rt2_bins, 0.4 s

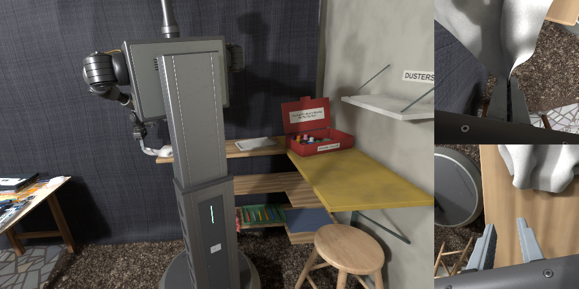R 435 -80 111, 0 0 -100, 98 -20 0, 28. L 573 147 56, 0 0 -100, -91 42 1, 3. Base. Camera -852 238 548, 86 -36 -36, -42 -90 -8

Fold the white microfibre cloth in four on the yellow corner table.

0 144 156 108 129 129 150 199 128 128 128 128 128 128 251 128 128 128
